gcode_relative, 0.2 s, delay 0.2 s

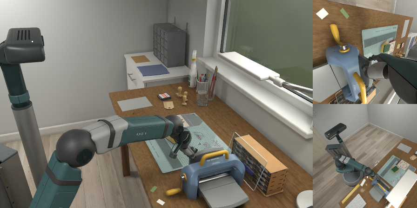R 337 596 154, 75 26 -60, -62 58 -53, 0, tips 33 78 95, 24 122 116, 5 40 64. Camera 559 -226 851, -40 78 -47, 89 45 -1

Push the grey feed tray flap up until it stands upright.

G91 G1 X-26.1 Y16.1 Z12.4 A0.2 B0.4 C2.4 S0.0
M100 (index) 2.0 -1.8 0.2
